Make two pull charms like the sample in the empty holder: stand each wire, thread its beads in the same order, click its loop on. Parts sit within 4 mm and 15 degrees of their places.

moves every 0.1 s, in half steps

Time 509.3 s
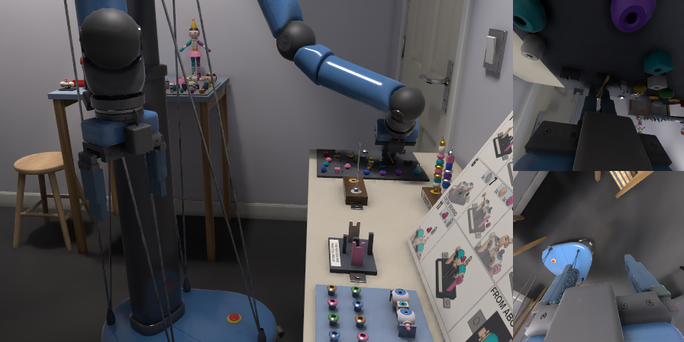C521 R456573406500600500438500422094e432538478 L591598538509571570401500513012e529528545

L500500502500500500488
hold
L500498500
hold
hold
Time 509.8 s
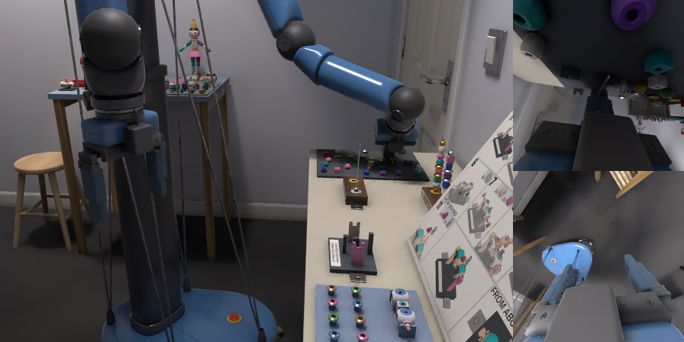C521 R456573406500600500438500422094e432538478 L591598538510571570401500513002e529528545

hold
hold
hold
L500478500
L497458494496500501500
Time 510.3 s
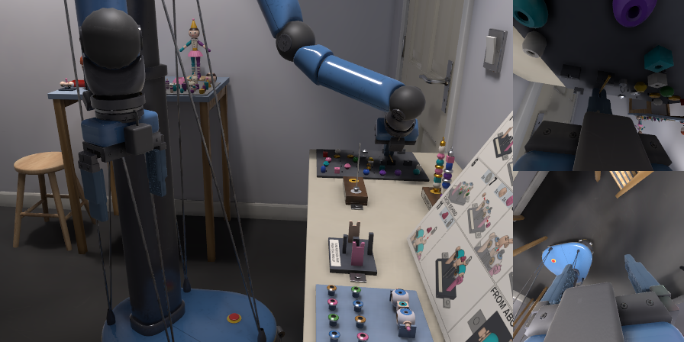C521 R456573406500600500438500422094e432538478 L591596538509571570401500513001e528528546

L485458480484500502500
L472470461472500504500
L459482441458500506500
L449488424448500507500
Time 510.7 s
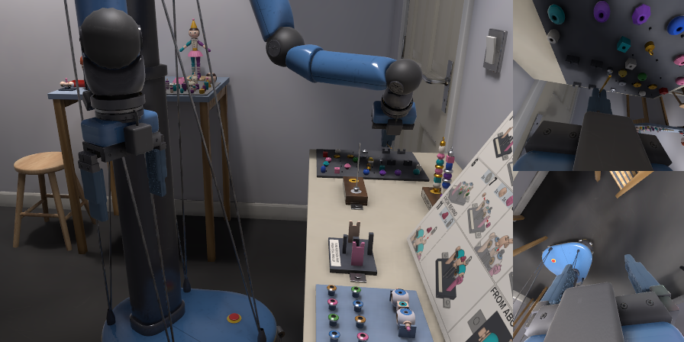C521 R456573406500600500438500422094e432538478 L585589529508584554401500514001e522532551

L446490417443500508500
L446488415441500510500
L443486413439500511500
L443484413439498509500
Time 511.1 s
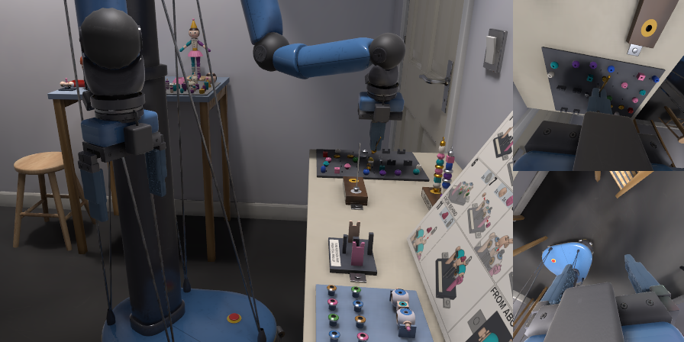C521 R456573406500600500438500422094e432538478 L573587511502599513401500514001e514536557

L443484413441498508500
L445482413441500508500
L449484420445500510500
L456488431451500509500
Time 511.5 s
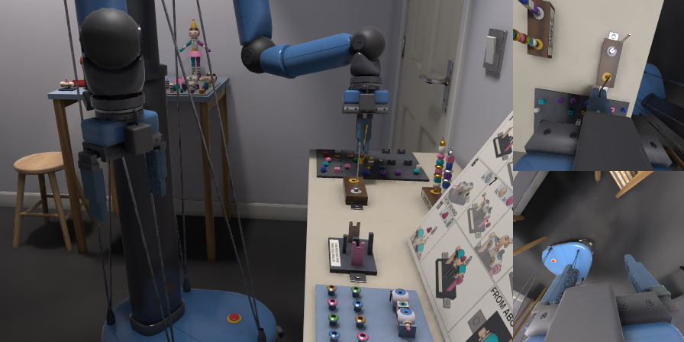C521 R456573406500600500438500422094e432538478 L563583494497597474401500514001e506538564

L471506454464498505500
L484522474480498503500
L492520489
hold
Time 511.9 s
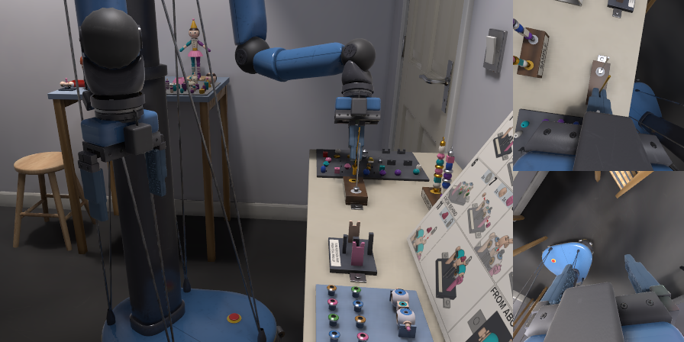C521 R456573406500600500438500422094e432538478 L557585485494589454401500513001e503538567

hold
hold
hold
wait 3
L500502502
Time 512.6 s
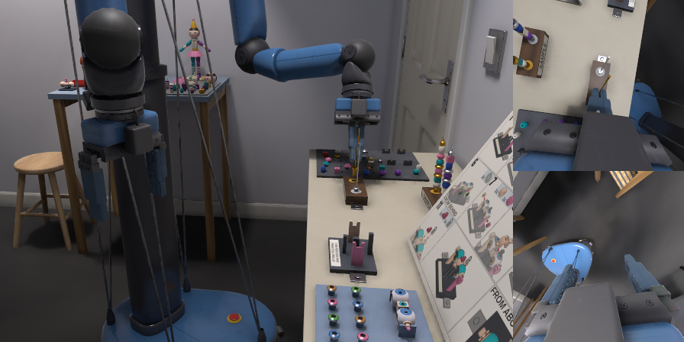C521 R456573406500600500438500422094e432538478 L557585485494589454401500513001e503538567

L500506500
L500510500
L500510500498500500500
L500510500
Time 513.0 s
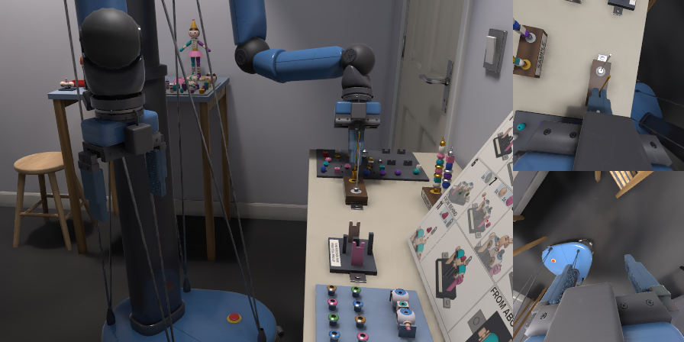C521 R456573406500600500438500422094e432538478 L557587485494588453401500513001e502538567

L500508500
L500506500
L500504500
L500502498496500501500
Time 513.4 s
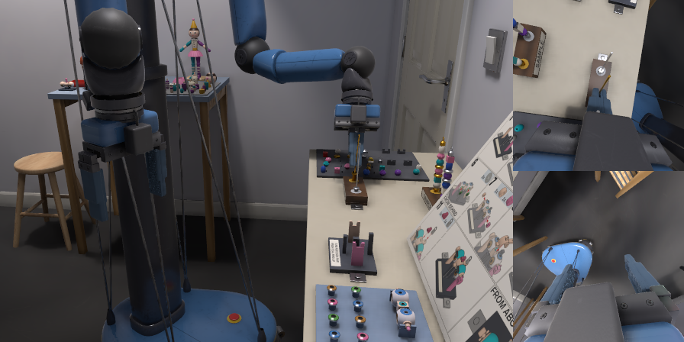C521 R456573406500600500438500422094e432538478 L557589485494588453401500513001e502538567

L500504502490500501500
L501502504484500502500
L501502506482500502500
L501502506484500500500
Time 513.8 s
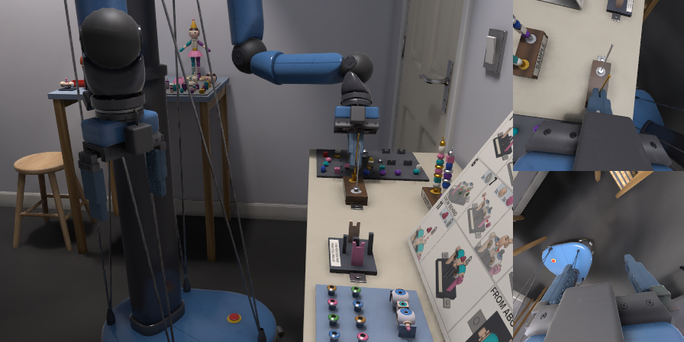C521 R456573406500600500438500421094e432538478 L557589486492582443401500513001e500539570

L501504506486500502500
L501506506486500502500
L501506506486500502500
L501506506488500502500
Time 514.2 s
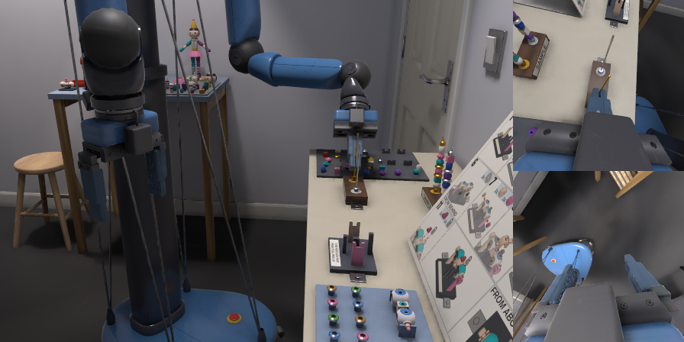C521 R456573406500600500438500422094e432538478 L557591487491576435401500514001e498539572

L501506504488500502500
L501506504490500501500
L501504504494500501500
hold
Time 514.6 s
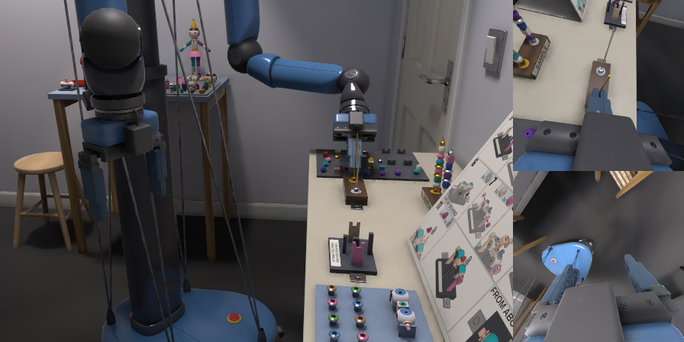C521 R456573406500600500438500422094e432538478 L557592488490570430401500514001e497539573

hold
hold
L500500502500500500523
hold
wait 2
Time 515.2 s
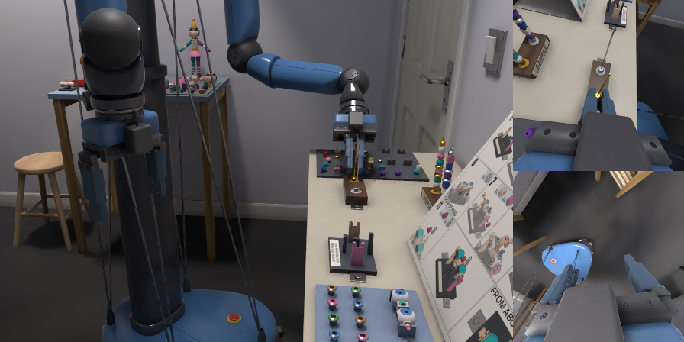C521 R456573406500600500438500421094e432538478 L557592488490570430401500514018e497539573

hold
hold
L501492506
L502478518
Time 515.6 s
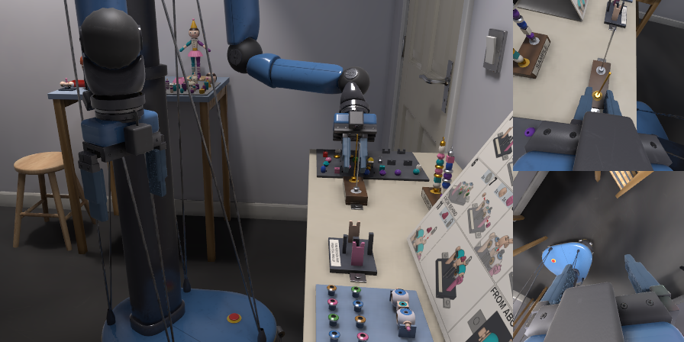C521 R456573406500600500438500421094e432538478 L558591489490570430401500514024e497539573

L502472528
L502470530
L503476524
hold
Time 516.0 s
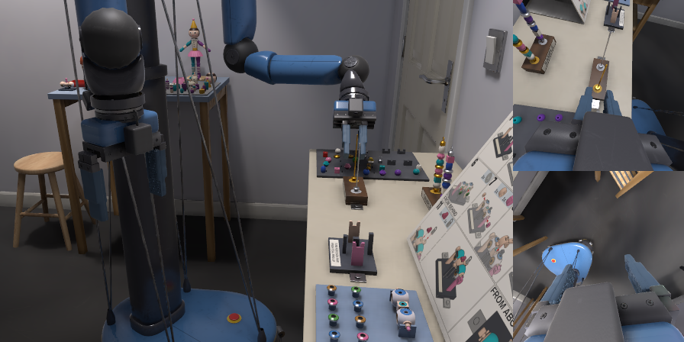C521 R456573406500600500438500422094e432538478 L558585494490570430401500513024e494539574

hold
hold
hold
hold
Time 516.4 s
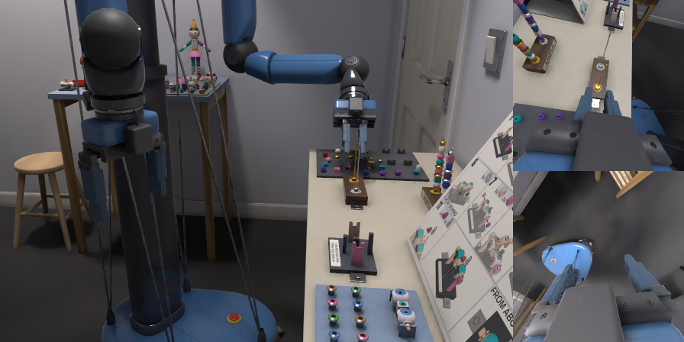C521 R456573406500600500438500422094e432538478 L558585494490570430401500514024e494539574

L500498500
hold
hold
hold
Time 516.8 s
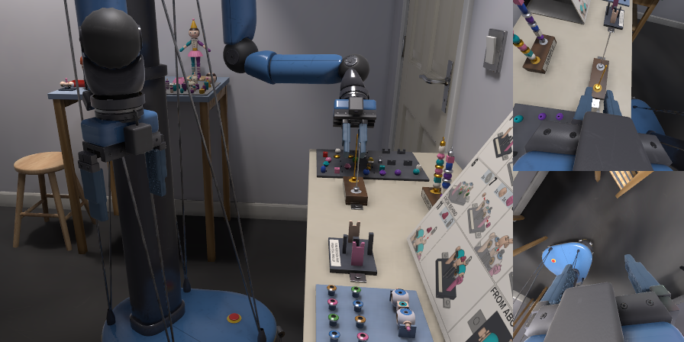C521 R456573406500600500438500422094e432538478 L558585494490570430401500514024e494539574

R500496500 L500496500
R500484500e500484500 L500484500e500484500
R500468500e500466500 L500468500e500466500
R500460500e500458500 L500460500e500458500
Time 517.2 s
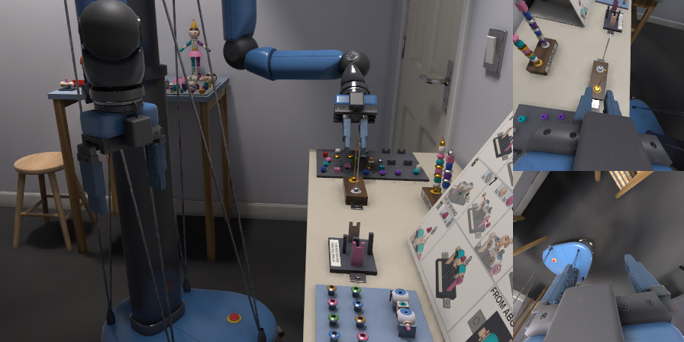C521 R456569406500600500438500422094e432535478 L558581494490570430401500514024e494535574

R498464502e500462502 L498466500e500462500
R500476502e500476502 L498478500e500476500
R500492500
hold
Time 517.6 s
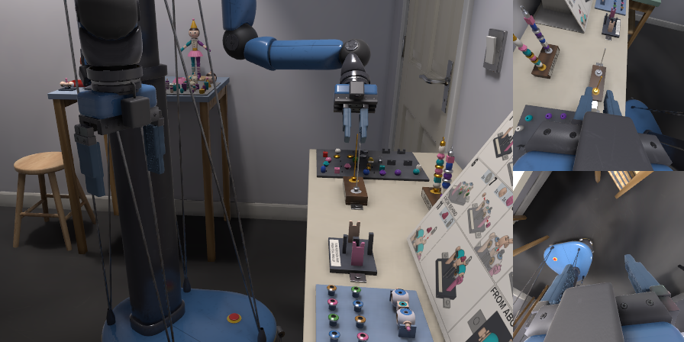C521 R456564406500600500438500421094e432529478 L558576494490570430401500514024e494530574

hold
hold
hold
L511508507512500498500
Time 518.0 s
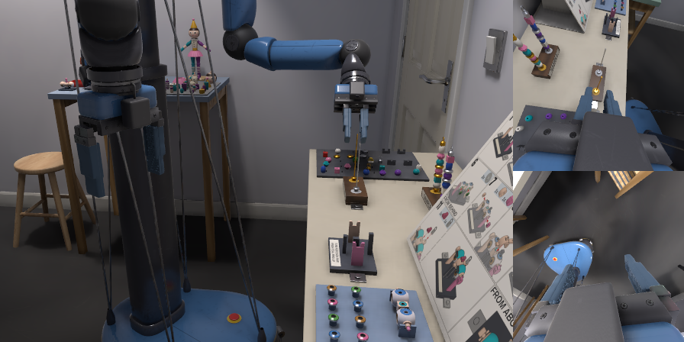C521 R456564406500600500438500422094e432529478 L558576494490570430401500514024e494530574

L524518511527502494500
L536528515539504493500
L545536520549504491500
L550540523555504490500
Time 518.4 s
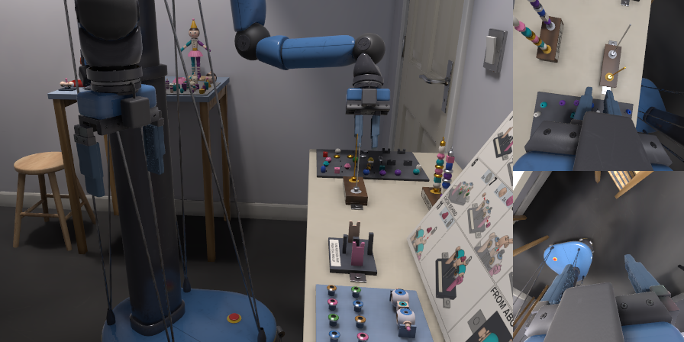C521 R456564406500600500438500422094e432529478 L567583498494590457401501516024e503530569

L550538525557504490500
L548534526553504491500
L543532522547504491500
L530532516536502495500
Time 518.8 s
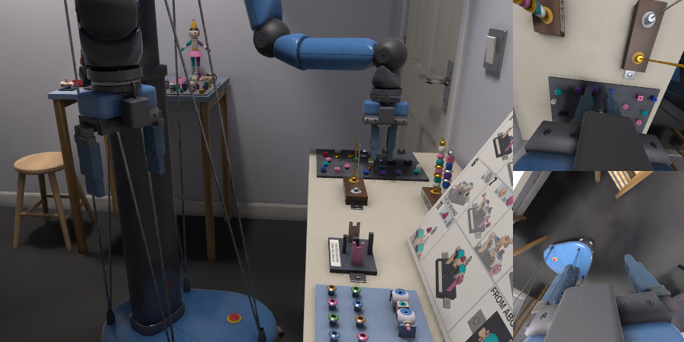C521 R456564406500600500438500422094e432529478 L577591503499600493402500520024e515527558

L518532510522502497500
L509520505
L502506502502500498500
hold
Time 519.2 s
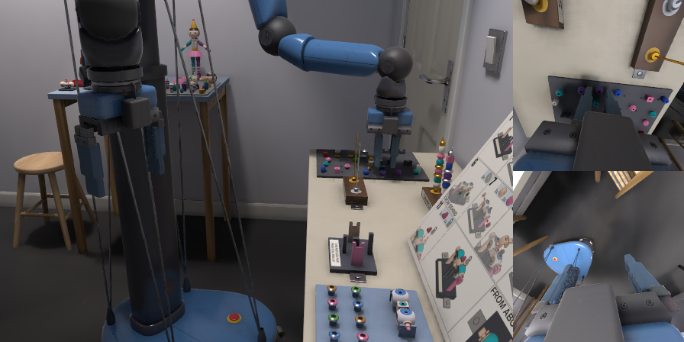C521 R456564406500600500438500422094e432529478 L579595504500600500402500520024e518525555

hold
L498508500
L498520500500502500500
L498524500
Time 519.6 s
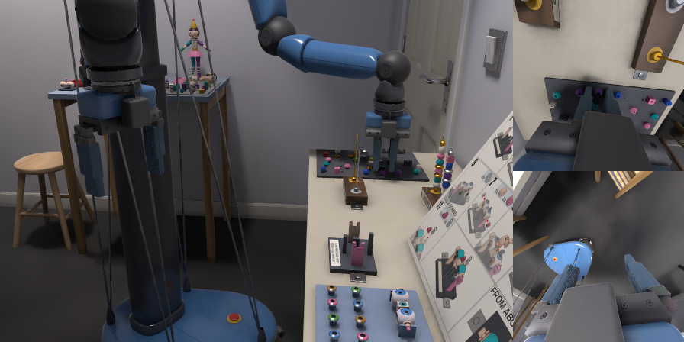C521 R456564406500600500438500422094e432529478 L578598504500600500402500521024e518525555

L498518502500502500500
L498510502
hold
L500500500
L500500500500500500476
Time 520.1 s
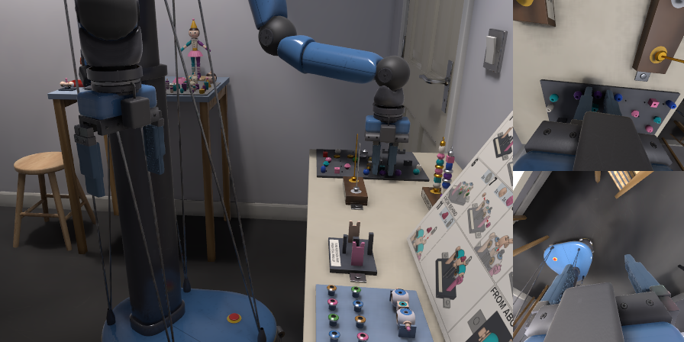C521 R456564406500600500438500422094e432529478 L578600504500600500402500521024e518525555

R500500500
hold
hold
hold
hold
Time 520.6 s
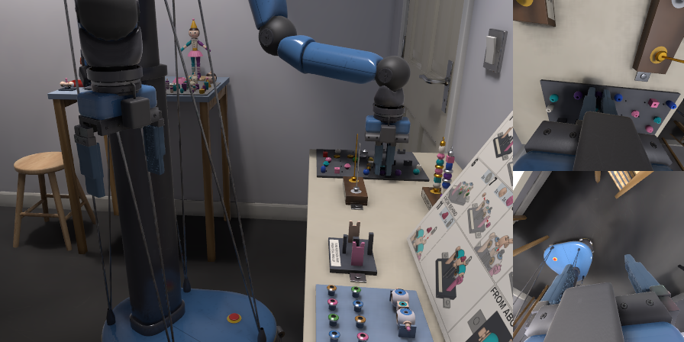C521 R456564406500600500438500422094e432529478 L578600504500600500402500521014e518525555

L500476498
L495452493500498500500
L483434478500488500500
L473426463500480500500
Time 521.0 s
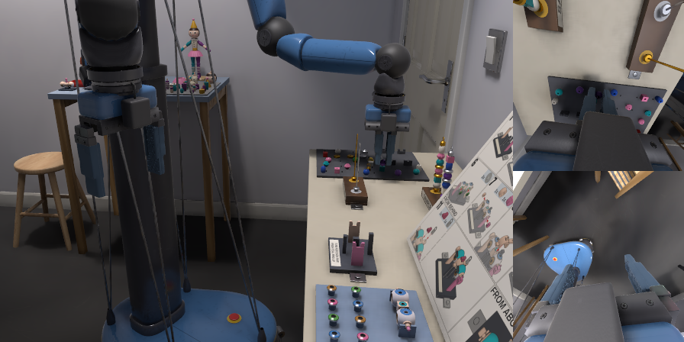C521 R456564406500600500438500422094e432529478 L577591502501600500402501517014e517526555

L465418454500476502500
L463416449500474502500
L460422443500472502500
L455432438500470500500
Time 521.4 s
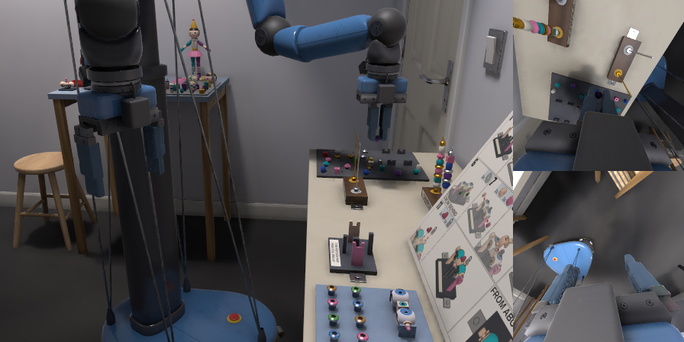C521 R456564406500600500438500422094e432529478 L568573491500600500400500498014e516525550

L448452429500470500500
L445472425500474502500
L453486436500478502500
L465496454498484500500
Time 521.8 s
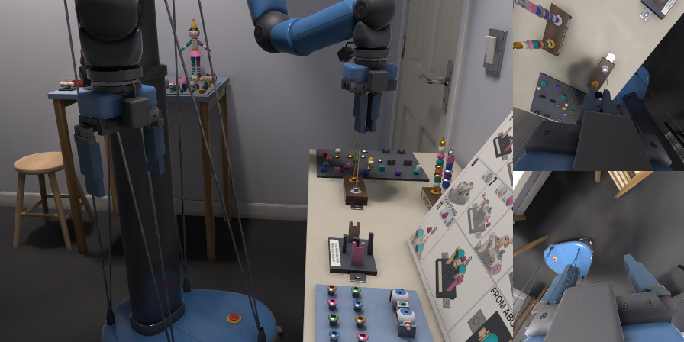C521 R456564406500600500438500422094e432529478 L557566476500600501403500478014e516522542

L483502476
hold
hold
hold
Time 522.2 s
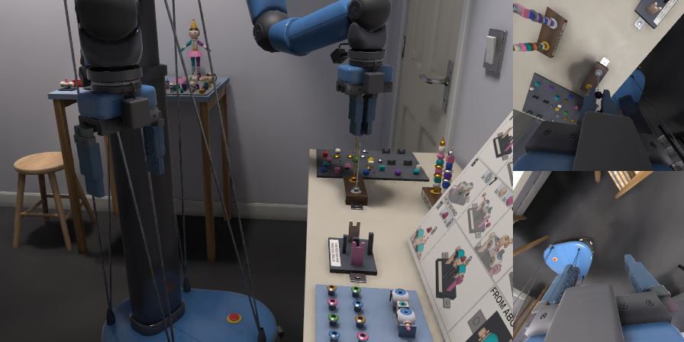C521 R456564406500600500438500422094e432529478 L555566473500600500403500475014e515521541

hold
hold
L500510500
L500520502
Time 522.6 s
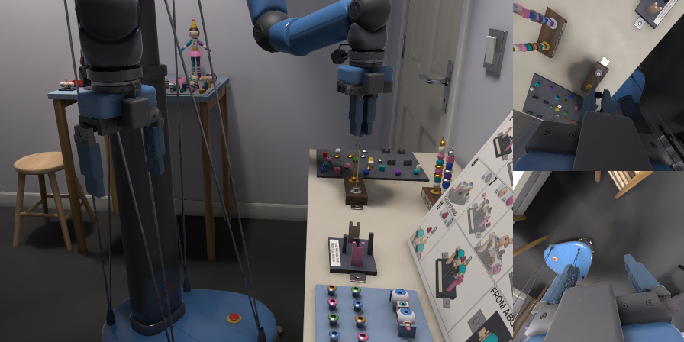C521 R456564406500600500438500422094e432529478 L555567473500600500403500475014e515522541

L500520502
L500520500
L500536500
L500554500
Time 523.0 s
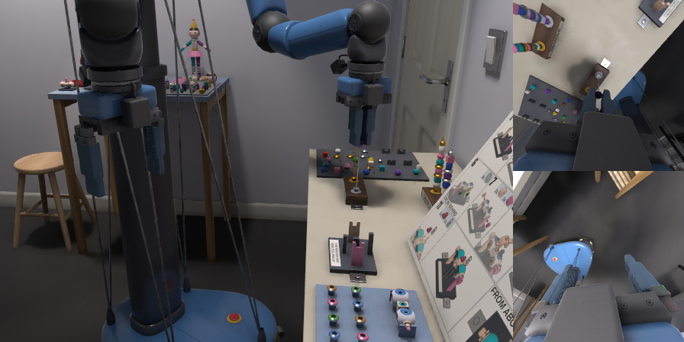C521 R456564406500600500438500422094e432529478 L555573473500600500403500475014e515522541

L500570500
L500578500
L500566500
L500544500500500500510
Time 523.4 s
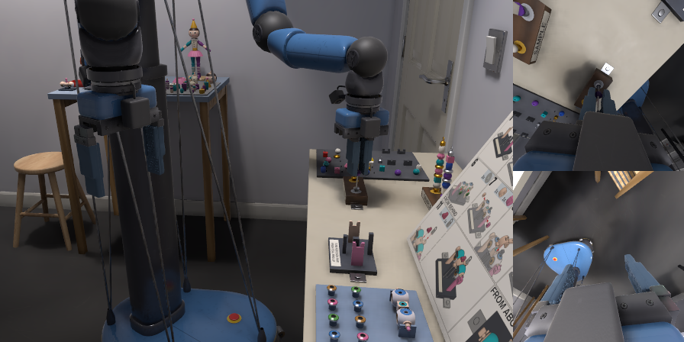C521 R456564406500600500438500422094e432529478 L555589473500600500403500475014e515522541

L500520500
hold
hold
hold
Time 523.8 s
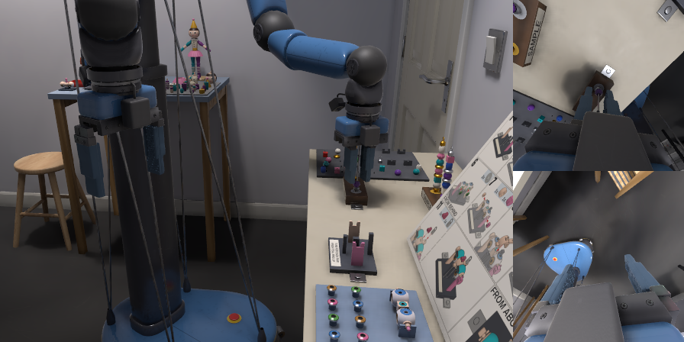C521 R456564406500600500438500422094e432529478 L555591473500600500403500475024e515522541

hold
L500500502
hold
hold
hold
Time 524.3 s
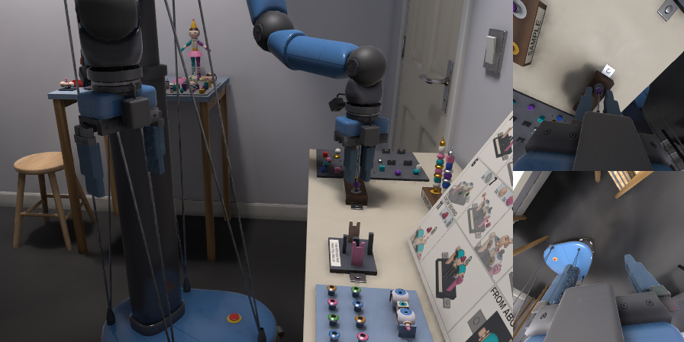C521 R456564406500600500438500422094e432529478 L555592473500600500403500475024e515522541

L498476500
L500448500
L500422500
L500408502500500500497
